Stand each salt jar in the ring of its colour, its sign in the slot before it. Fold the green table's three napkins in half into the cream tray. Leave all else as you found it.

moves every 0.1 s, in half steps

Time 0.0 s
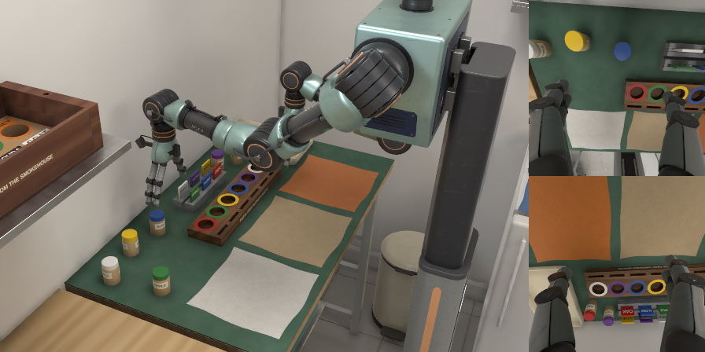C533 R524734652500600500458500409126t500425646i512574647m488574647e592700618 L439732599500600500542500591126t500575645i512426647m488426647e506675555

R502498499t500501500i500499500m500499500 L502498499t500499500i500501500m500501500
R499498498500502500500t500509500i500491500m500491500 L505498496500502500500t500491500i500509500m500509500
R494498502500506500500t500512500i500488500m500488500 L507498492500504500500t500488500i500512500m500512500
R487498503500512500500t500511499i500489499m500489499 L510498487500506500500t500489500i500511500m500511500
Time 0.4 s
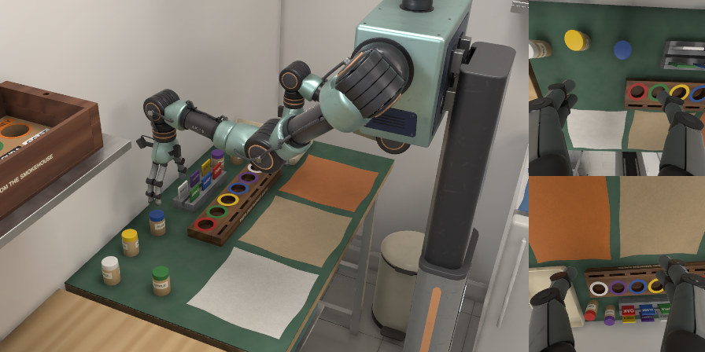C533 R523734653500600500455500410111t500435646i512563647m488563647e591699618 L440732598500600500544500590112t500565646i512436647m488436647e507675555

R479500506500516500500t500508499i500490499m500490499 L509498483500510500500t500492500i500511500m500511500
R472500506500522500500t500506500i500489500m500489500 L513498477500512500500t500494500i500511500m500511500
R467498510501526502500t500506500i500488500m500488500 L518500474500516500500t500494500i500511500m500511500
R466498508501528502500t500506500i500488500m500488500 L518498474500516500500t500494500i500511500m500511500
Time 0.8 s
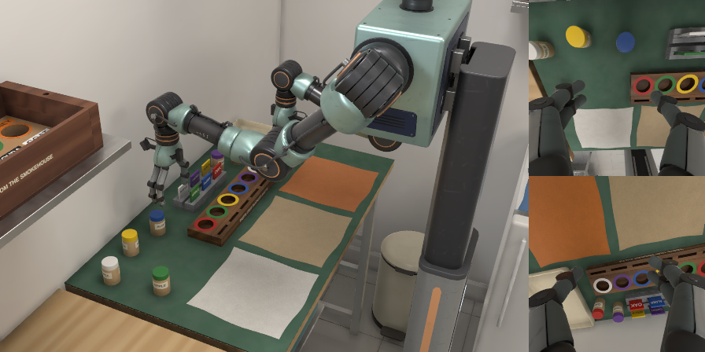C533 R517734655500600500442500419089t500444646i512550647m488550647e586699620 L443732594500600500552500585090t500557646i512449647m488449647e510679553

R464498510500530500500t500507500i500488500m500488500 L518498474500518500500t500493500i500511500m500511500
R463498511500530500500t500508500i500488500m500488500 L519498473500518500500t500492500i500504500m500504500
R463500511500528500500t500509500i500488500m500488500 L519500473500518500500t500492500i500504500m500504500
R464500510500528500500t500509500i500488500m500488500 L519500473500516500500t500491500i500503500m500503500
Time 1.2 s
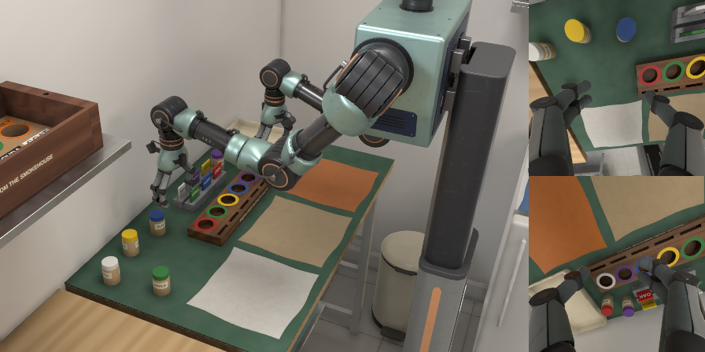C533 R509735657501600500426500433065t500453646i512535647m488535647e579697623 L446732589500600500562500578074t500548646i512457647m488457647e514683550

R464498510501530502500t500509500i500488500m500488500 L519498473500516500500t500500499
R464498510501530502500t500509500i500488500m500488500 L518498474500516500500t500492499i500510499m500510499
R464498510500530500500t500512500i500488500m500488500 L518498471500518500500t500498500i500501500m500501500
R463500511500528500500t500512500i500489500m500489500 L518500471500518500500t500496500i500502500m500502500
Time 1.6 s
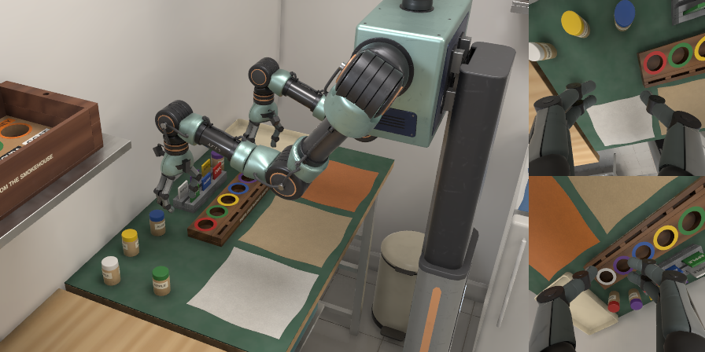C533 R501735659501600500413500450038t500466646i512521647m488521647e572695626 L449732583500600500571500570063t500542646i512462647m488462647e518687547

R466500511501528502500t500512500i500495500m500495500 L518498474500516500500t500501500i500496500m500496500
R466500511501528502500t500512500i500496500m500496500 L519500473499516498500t500500499
R466500511500530500500t500509500i500499500m500499500 L518498474500518500500t500501500
R463500511500530500500t500506498i500493498m500493498 L519498473500518500500t500500501
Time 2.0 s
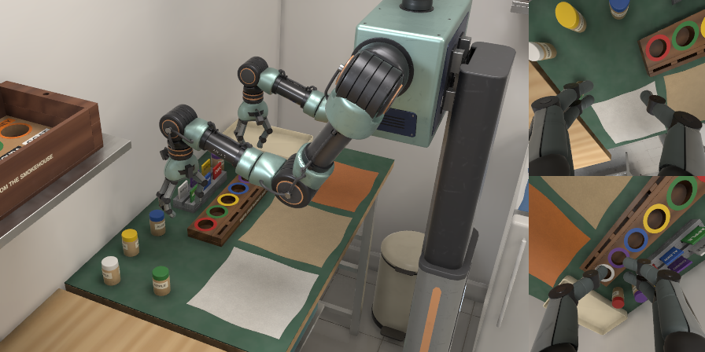C533 R494735662500600500406500466021t500478646i512517647m488517647e566692630 L452732579500600500578500562066t500542645i512460647m488460647e522690543

R464502510500528500500t500504500i500499500m500499500 L519498473500516500500t500500501
R464504510500528503500t500505499i500497499m500497499 L518500474500516500500
R466504511500528503500t500511497i500493498m500493498 L518500474500518500500
R466506511501530502500t500501500i500501500m500501500 L519498473500518500500
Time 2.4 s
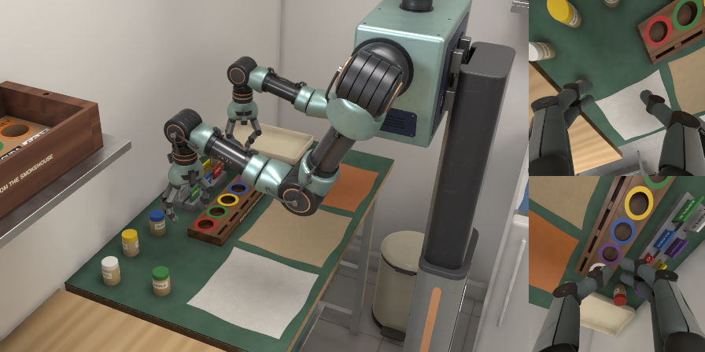C533 R486736665500600500401500489006t500487643i512511645m488511645e560689633 L456732572500600501586500551066t500542646i512459646m488459646e526693539

R464506510500530500500i500504501m500504501 L519498473500518500500
R466508508500528500500 L518498474500516500500
R466508511500528500500t500498501 L518500471500516500500
R467512510500528500500 L518500474500516500500
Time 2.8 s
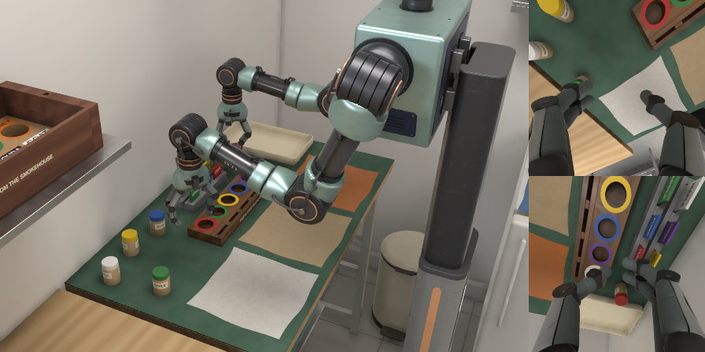C533 R478739667501600500400501509015t500483645i512516646m488516646e553684636 L459733567500600501592500540066t500542646i512459646m488459646e529695535

R467512510501530502500 L519500473499518498500
R470512510501530502500 L518498474500518500500
R470512510501528502500 L518498474500516500500
R470512510501526502500 L519498475500516500500
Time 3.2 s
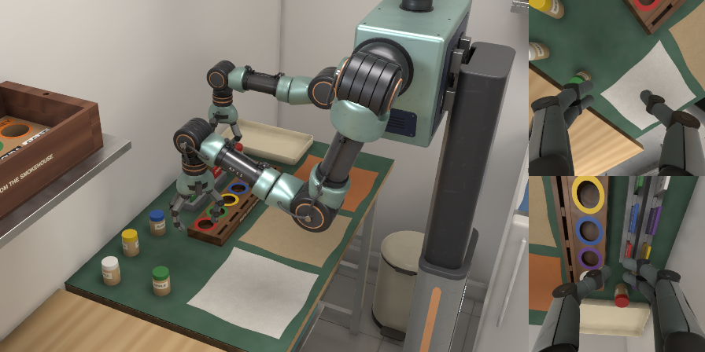C533 R471742669500600500405500530016t500483645i512516646m488516646e546678640 L462733562500600501596500529066t500542646i512459646m488459646e532697530

R473512508500524500500 L516498478498514501500
R479508506498520501500 L512498483500512500500
R488504504500514503500 L510500487500508500500
R494502502501508502500 L507500492
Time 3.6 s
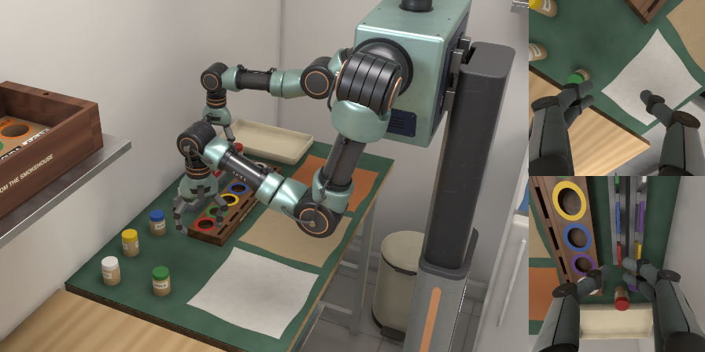C533 R467744671500600500409500542016t500483645i512516646m488516646e541672642 L464733558500600500598500521066t500542646i512459646m488459646e534698527

L504498495
R502496499
L502498499
hold
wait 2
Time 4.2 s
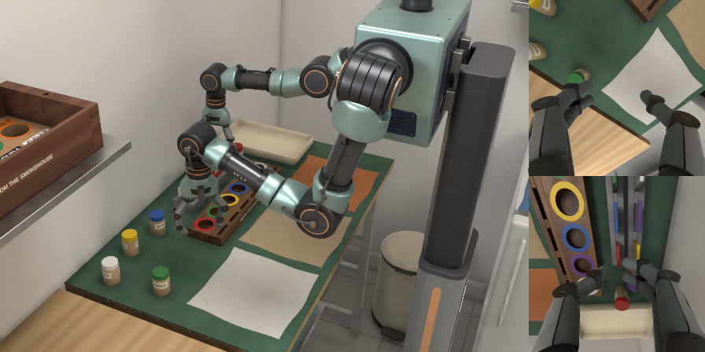C533 R467744671500600500409500542016t500483645i512516646m488516646e541671643 L464733558500600500598500521066t500542646i512459646m488459646e534698526

R506496498 L504496499
hold
hold
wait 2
R503496500
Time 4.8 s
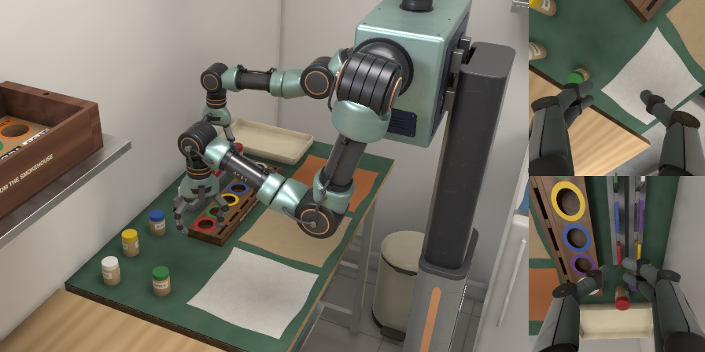C533 R467744671500600500409500542016t500483645i512516646m488516646e541672642 L465733558500600500598500521066t500542646i512459646m488459646e534698527

R505496504 B500500502
R510498507500502500500 B500500504
R514498509 B500500506
R515498513500504500500 B500500508
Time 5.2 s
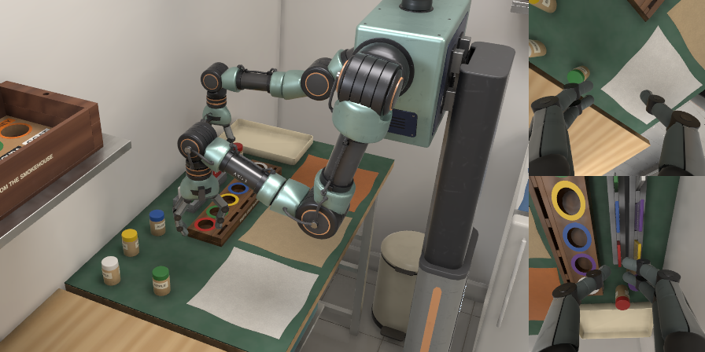C533 R468744671500600500409500542016t500483645i512516646m488516646e541673642 L465733557500600500597500523066t500542646i512459646m488459646e535698526

R518498517500504500500 B500500510
R520498520500504500500 B500500512
R524498522500506500500 B500500513
R527498525500506500500 B500500515
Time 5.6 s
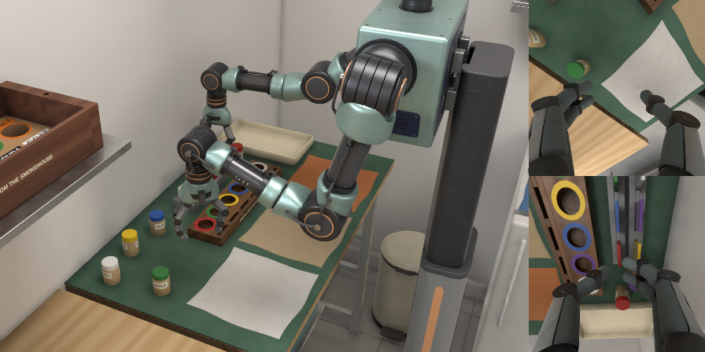C533 R468744671500600500409500542016t500483645i512516646m488516646e542675643 L465733553500600500597500526066t500542646i512459646m488459646e536698524

R528498527500506500500 B500500516
R530496530500508500500 B500500518
R533498533500508500500 B500500520
R534498534500508500500 B500500521
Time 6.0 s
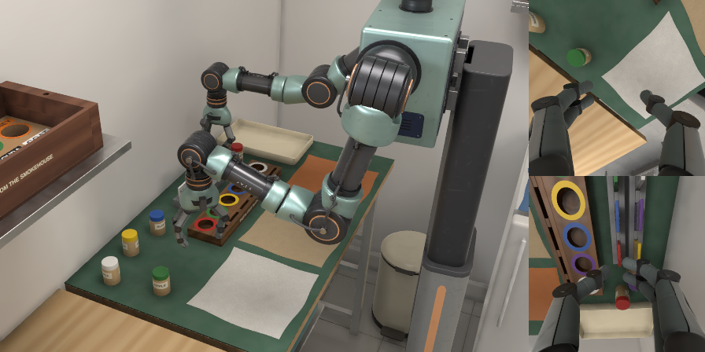C533 R468744671500600500409500542016t500483645i512516646m488516646e543679643 L466732546500600500595500531066t500542646i512459646m488459646e538698522

R536498538500510500500 B500500522
R538496539500510500500 B500500523
R539498541500510500500 B500500524
R540498540500510500500 B500500525
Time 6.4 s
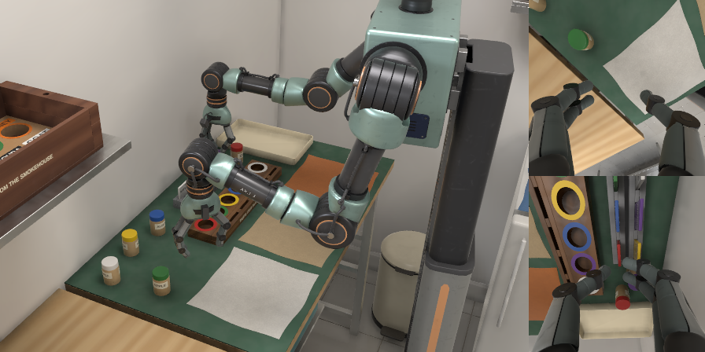C533 R468744671500600500410500543016t500483645i512516646m488516646e543682645 L467732537500600500593500537066t500542646i512459646m488459646e541698518

R540498540500510500500 B500500524
R542498541500510500500 B500500525
R541498544500510500500 B500500526
R543498543500510500500 B500500526
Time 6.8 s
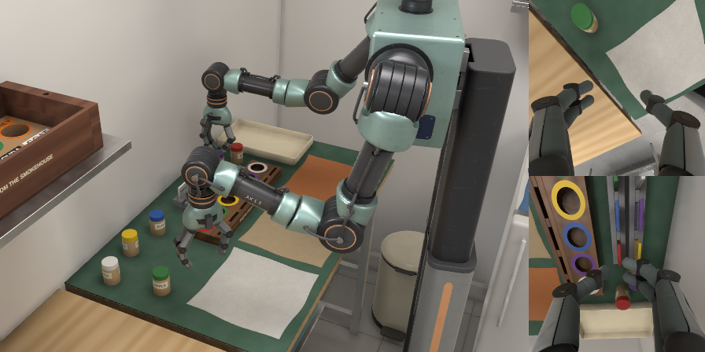C533 R468744671500600500409500542016t500483645i512516646m488516646e544685648 L469732528500600500590500544066t500542646i512459646m488459646e544698515

R542498541500510500500 B500500525
R542498541500510500500 B500500525
R540498542500510500500 B500500525
R539498541500510500500 B500500525
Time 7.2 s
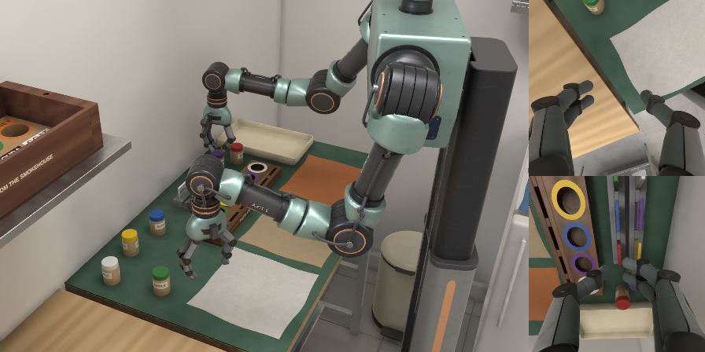C533 R468744671500600500409500542016t500483645i512516646m488516646e545686651 L472732521500600500587500550066t500542646i512459646m488459646e547698511

R536498538500510500500 B500500523
R538498536500508500500 B500500523
R535498536500508500500 B500500522
R534498534500508500500 B500500521
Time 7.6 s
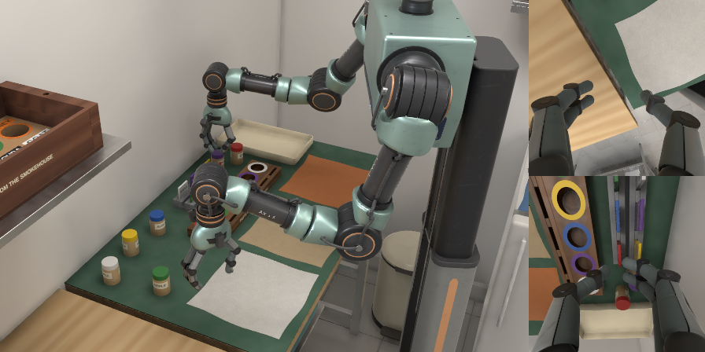C533 R468744671500600500409500542016t500483645i512516646m488516646e546686655 L475732512500600500583500556066t500542646i512459646m488459646e551698509

R532498531500508500500 B500500519
R530498530500508500500 B500500518
R526498528500508500500 B500500517
R524496525500506500500 B500500515
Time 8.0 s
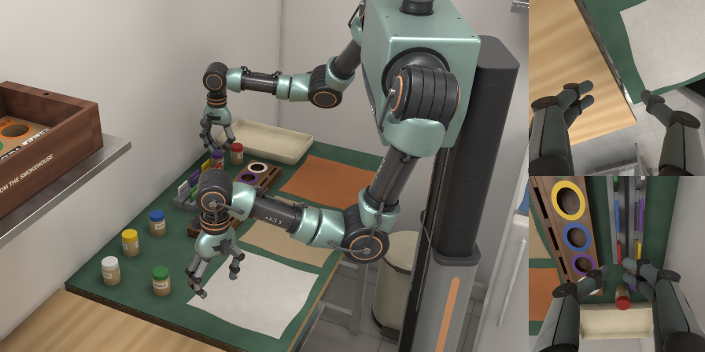C533 R468744671500600500410500543016t500483645i512516646m488516646e547686659 L477732507500600500580500560066t500542646i512459646m488459646e554698507

R521496521500504500500 B500500514
R519498518500504500500 B500500512
R517498515500504500500 B500500509
R514498512 B500500507
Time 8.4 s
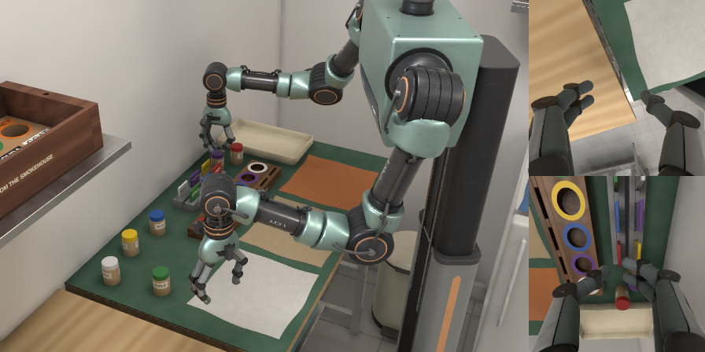C533 R468744671500600500409500542016t500483645i512516646m488516646e547685661 L479732503500600500578500562066t500542646i512459646m488459646e556698505

R512496509500502500500 B500500506
R508498504
B500500502
R503498500
hold
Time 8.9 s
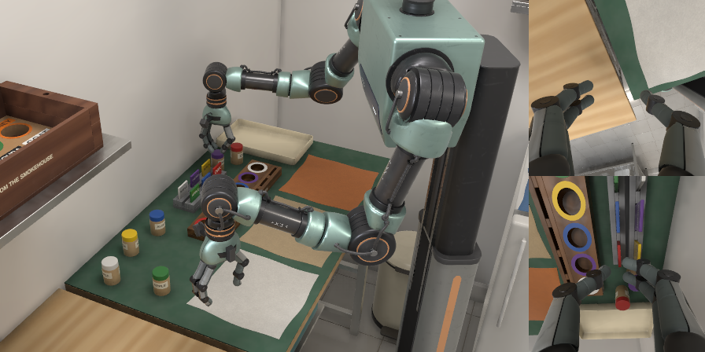C533 R468744671500600500409500542016t500483645i512516646m488516646e547684662 L480732502500600500577500563066t500542646i512459646m488459646e556698505

hold
hold
R502502499
R502508499
R499516498
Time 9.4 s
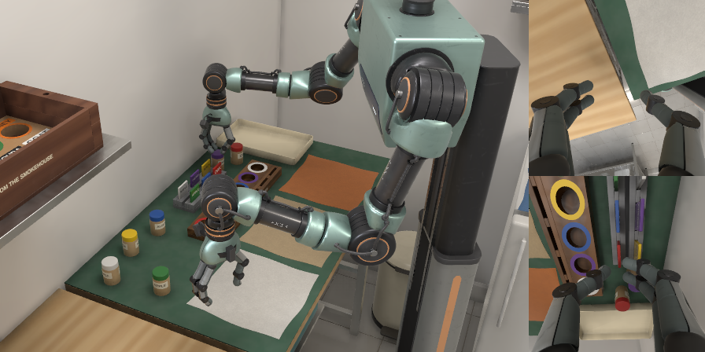C533 R467745671500600500409500542016t500483645i512516646m488516646e547684662 L480732502500600500577500563066t500542646i512459646m488459646e556698505

R499522498
R499530498
R497534500
R500536500
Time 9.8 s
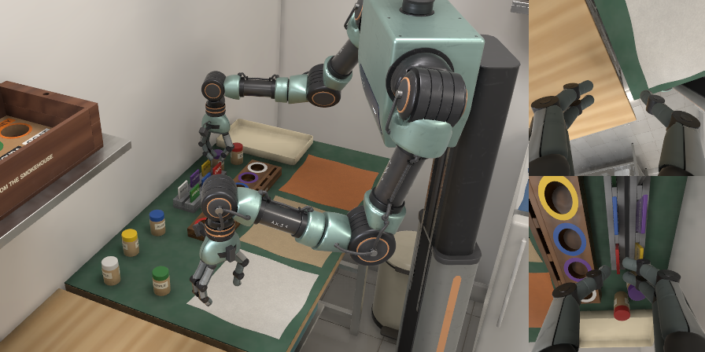C533 R467751671501600500409501542016t500483645i512516646m488516646e545685659 L480732502500600500577500563066t500542646i512459646m488459646e556698505

R500534500
R502532499
R502526499
R502520499
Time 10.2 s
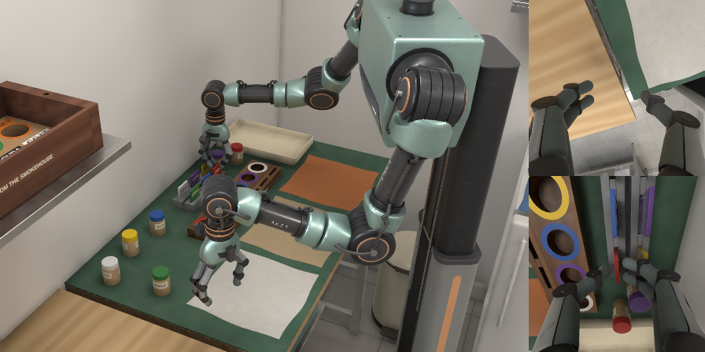C533 R466759671500600500409501542016t500483645i512516646m488516646e544686657 L480732502500600500577500563066t500542646i512459646m488459646e556698505

R502512499501500502500
R502504499
hold
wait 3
R502498496
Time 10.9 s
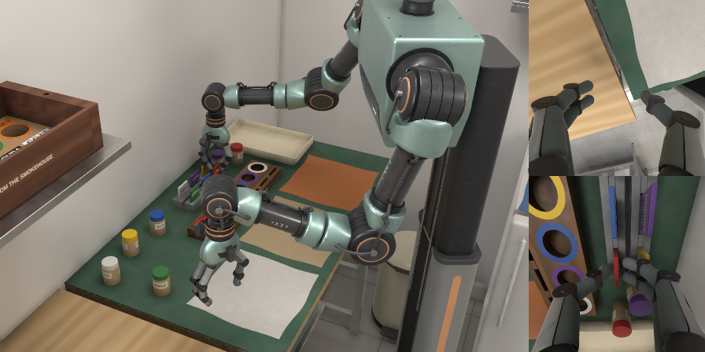C533 R466760671500600500409500542016t500483645i512516646m488516646e544686656 L480732502500600500577500563066t500542646i512459646m488459646e556698505

hold
hold
hold
Rt500505500i500496500m500496500
hold
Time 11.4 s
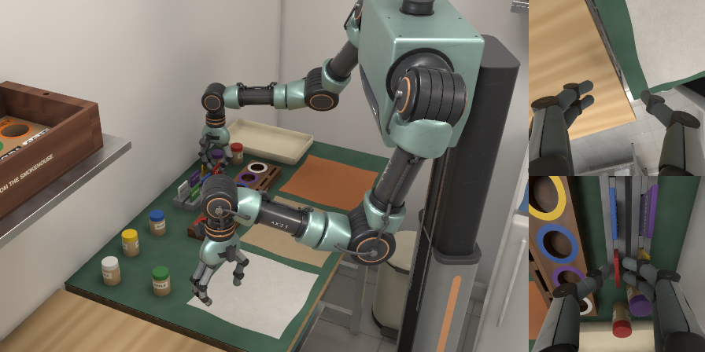C533 R466760671500600500409500542015t500483645i512516646m488516646e544687656 L480732502500600500577500563066t500542646i512459646m488459646e556698505

Rt500505500i500496500m500496500
Rt500505500i500495500m500495500
Rt500505500
Rt500505500i500495500m500495500
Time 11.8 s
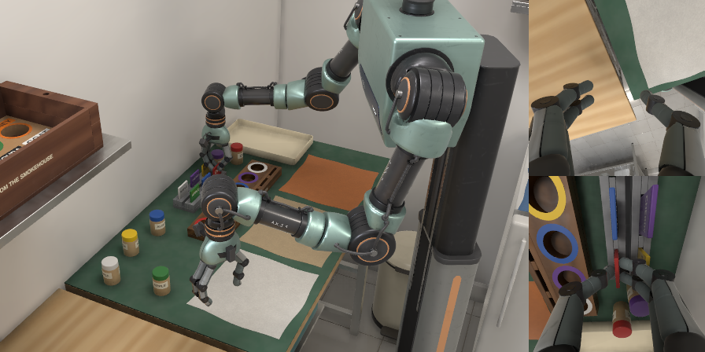C533 R466760671500600500409500542004t500490646i512511647m488511647e544687656 L480732502500600500577500563066t500542646i512459646m488459646e556698505

Rt500502499i500498499m500498499
Rt500507496i500495497m500495497
Rt500512494i500491496m500491496
Rt500512494i500491496m500491496
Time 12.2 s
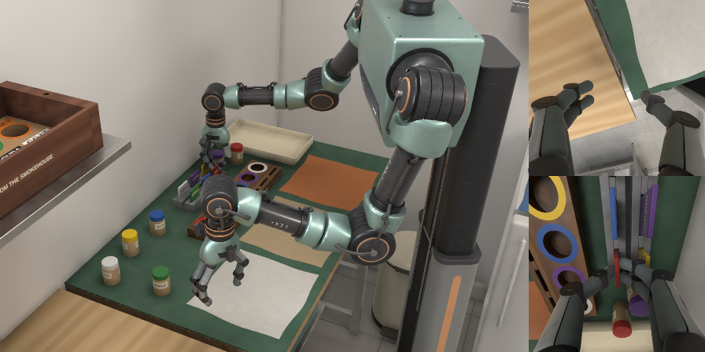C533 R466760671500600500409500542001t500491645i512510646m488510646e544687656 L480732502500600500577500563066t500542646i512459646m488459646e556698505

Rt500512494i500491496m500491496
hold
hold
R502486499m500491496
R502472499
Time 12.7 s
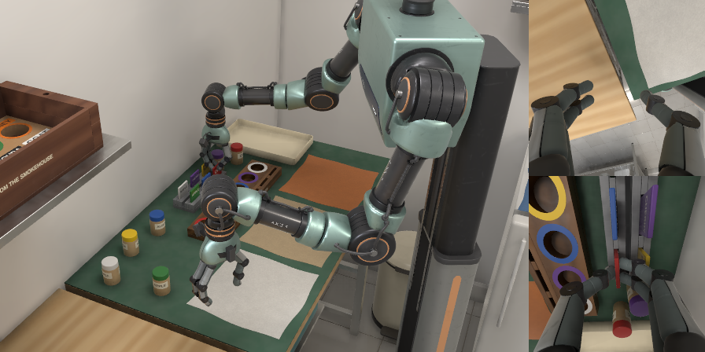C533 R466759671500600500409500542001t500491645i512509646m488509646e544687656 L480732502500600500577500563066t500542646i512459646m488459646e556698505

R503456500
R503444498
R505434484
R506434462
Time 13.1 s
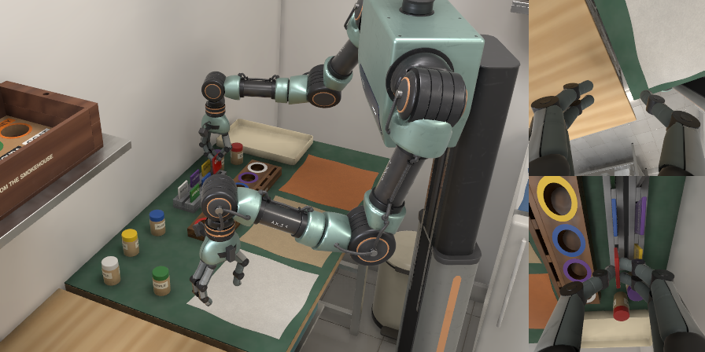C533 R466749670500600500409500542001t500491645i512509646m488509646e546686659 L480732502500600500577500563066t500542646i512459646m488459646e556698505

R509454440
R512480423
R513496415
R513498415
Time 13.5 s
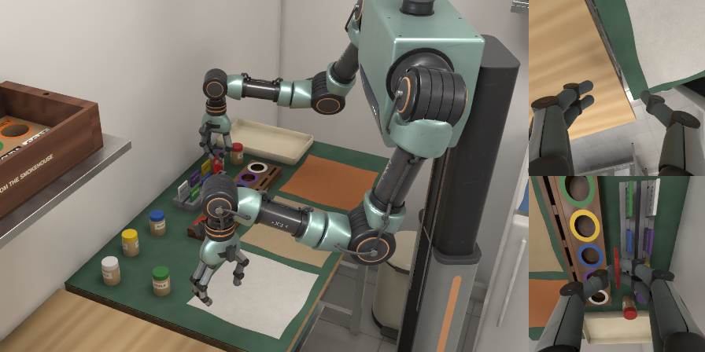C533 R468743656500600500409500542001t500491645i512509646m488509646e548690653 L480732502500600500577500563066t500542646i512459646m488459646e556698505

R514500413
R513500415
R513500415
R511498413499500498500
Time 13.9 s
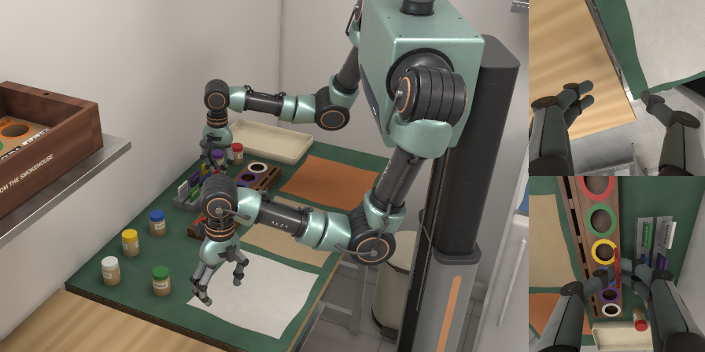C533 R470744641500600500409500542001t500491645i512509646m488509646e550695640 L480732502500600500577500563066t500542646i512459646m488459646e556698505

R513498415
R513500415
R514500416
R514500416
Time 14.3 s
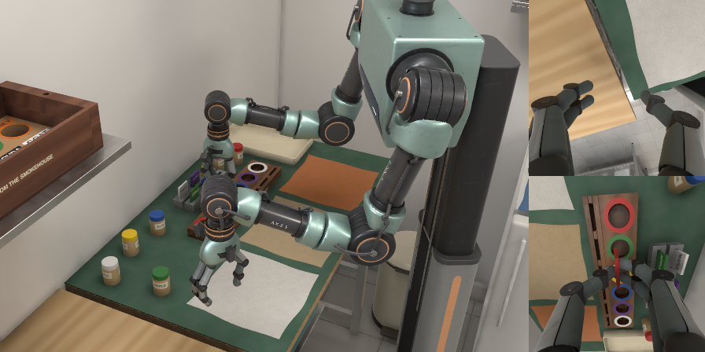C533 R472744623501600500409501542001t500491645i512509646m488509646e551698624 L480733502500600500577500563066t500542646i512459646m488459646e556698505

R514500416
R512504420
R509514436
R505516461
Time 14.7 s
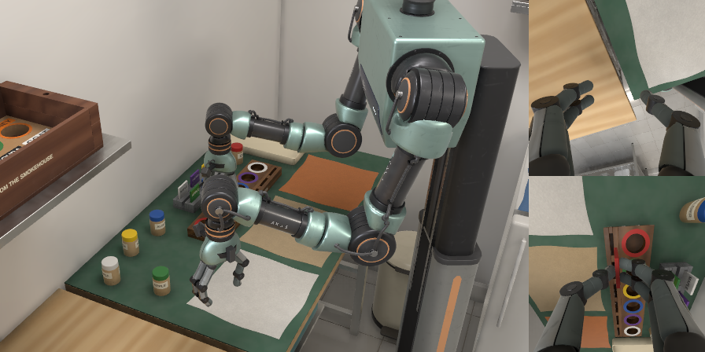C533 R474745606500600500409501542001t500491645i512509646m488509646e553697608 L480732502500600500577500563066t500542646i512459646m488459646e556698505

R505510486
hold
R502500503
hold
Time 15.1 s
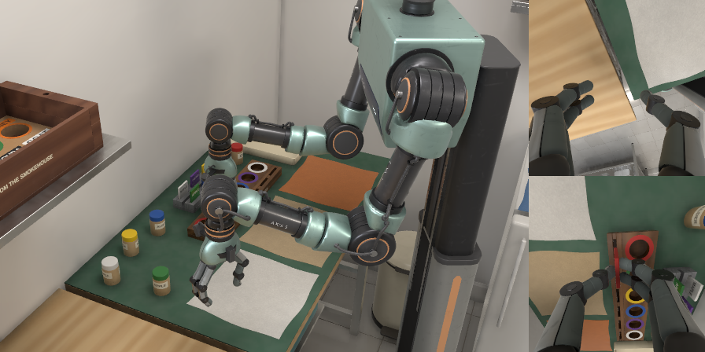C533 R474747603501600500409501542001t500491645i512509646m488509646e553697606 L480733502500600500577500563066t500542646i512459646m488459646e556698505

hold
R502504499
R502512496498500501500
R504524495
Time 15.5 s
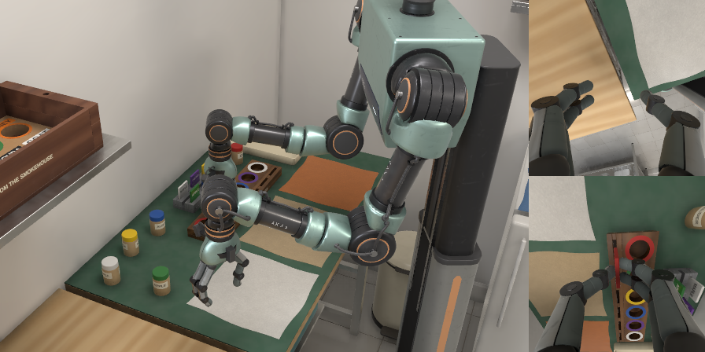C533 R474748603500600499409501542001t500491645i512509646m488509646e553697607 L480733502500600500577500563066t500542646i512459646m488459646e556698505

R504532495497500502500
R504528495
R502518496
R500508497500500503500
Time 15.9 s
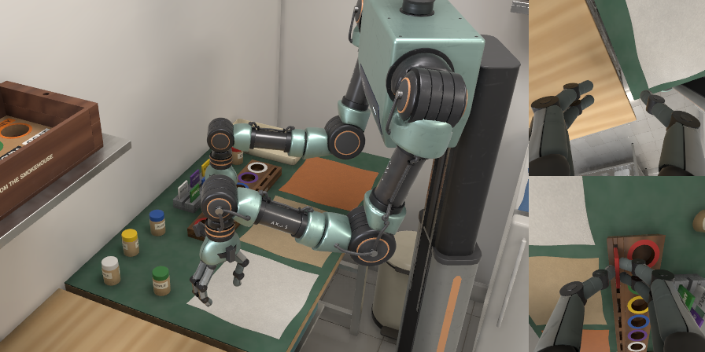C533 R474754602500600498409500542001t500491645i512509646m488509646e554697607 L480732502500600500577500563066t500542646i512459646m488459646e556698505

hold
hold
hold
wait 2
R501500502
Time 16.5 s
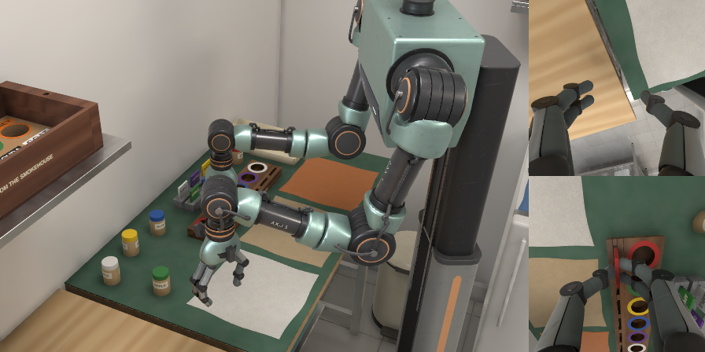C533 R474754602499600498409499542001t500491645i512509646m488509646e555697607 L480733502500600500577500563066t500542646i512459646m488459646e556698505

hold
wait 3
R502500499
R502502499
R502504499
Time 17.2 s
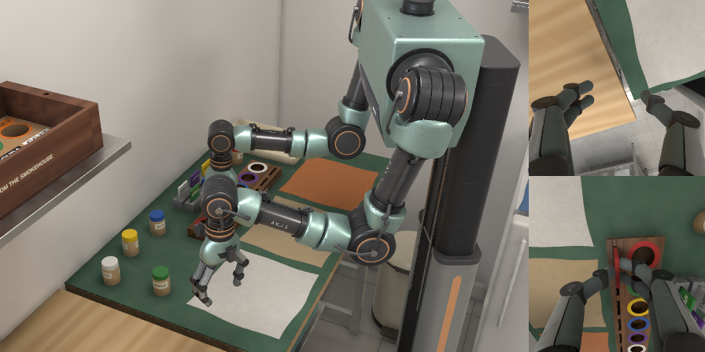C533 R474755602498600498409499542001t500491645i512509646m488509646e555697607 L480733502500600500577500563066t500542646i512459646m488459646e556698505

R503506500
R503506500
R503506500
R503498500
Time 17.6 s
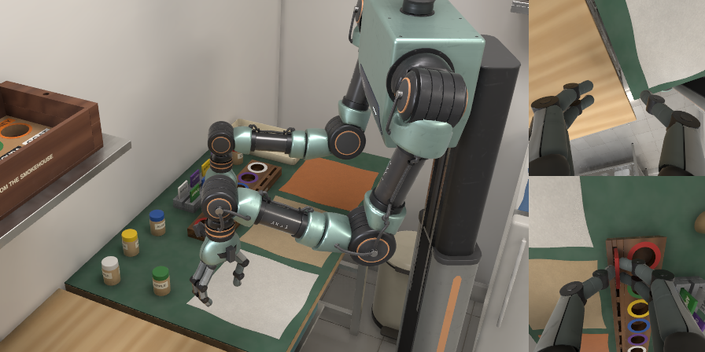C533 R474756601498600498409499542001t500492645i512509646m488509646e555697607 L480732502500600500577500563066t500542646i512459646m488459646e556698505

hold
hold
hold
hold
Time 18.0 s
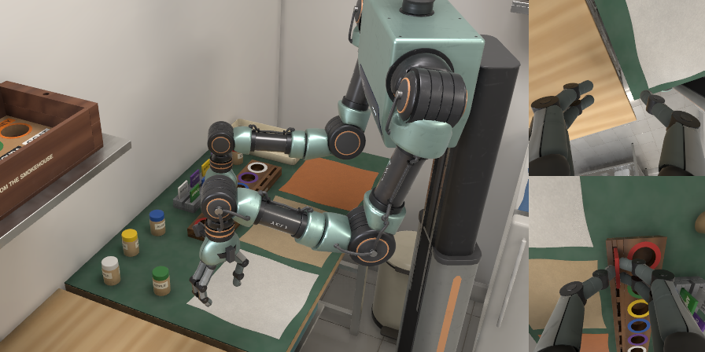C533 R474756601499600498409500542001t500492645i512510646m488509646e555697607 L480733502500600500577500563066t500542646i512459646m488459646e556698505

hold
hold
R503498500
R504498499
hold
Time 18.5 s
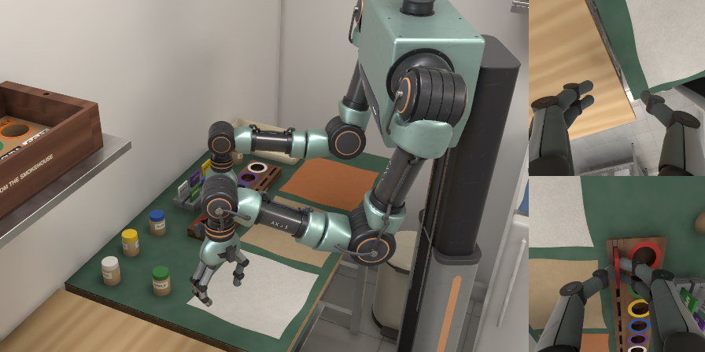C533 R474756601498600498409499542001t500492645i512510646m488509646e555697607 L480733502500600500577500563066t500542646i512459646m488459646e556698505

hold
hold
R500502500
R500504500
R501504502
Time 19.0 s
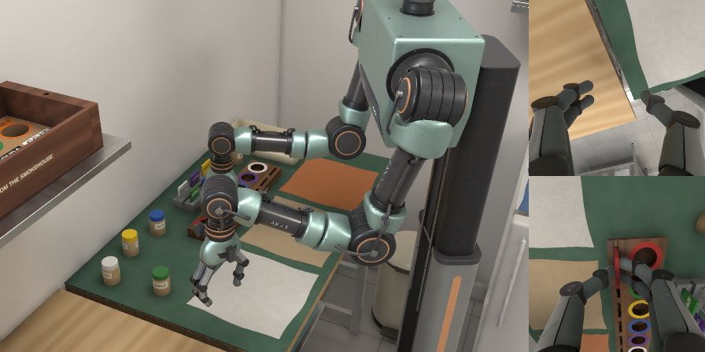C533 R474756601499600498409500542001t500492645i512510646m488509646e555697607 L480733502500600500577500563066t500542646i512459646m488459646e556698505

R503504500
R503506500
R502506499
R503506500502500499500
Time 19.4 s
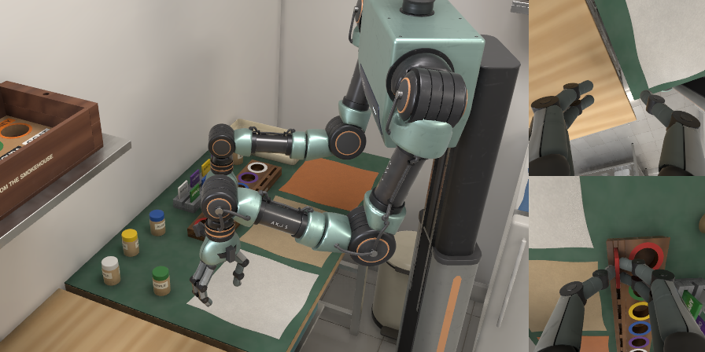C533 R474758601499600498409499542001t500492645i512510646m488509646e555697607 L480732502500600500577500563066t500542646i512459646m488459646e556698505

R503506500
R502506499
R502504499
R503504500
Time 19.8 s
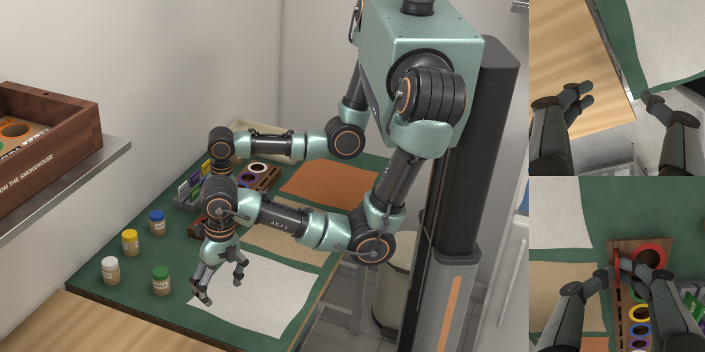C533 R474759601499600499409500542001t500492645i512510646m488509646e554697607 L480733502500600500577500563066t500542646i512459646m488459646e556698505

R503504500
R501504502
R501502502
R501502502
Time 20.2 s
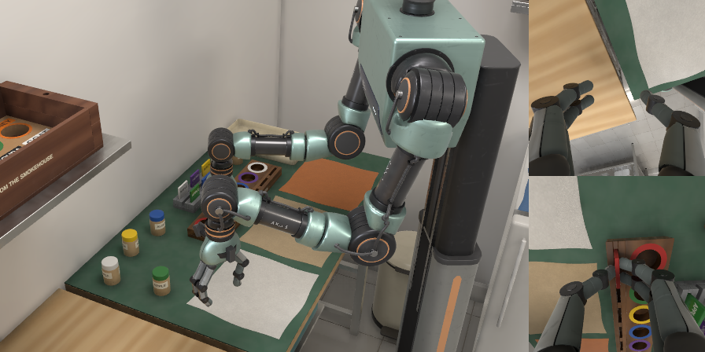C533 R474760601499600499409500542001t500492645i512510646m488509646e554697607 L480732502500600500577500563066t500542646i512459646m488459646e556698505

R503504500
R503506500
R503498500
Rt500511495i500490496
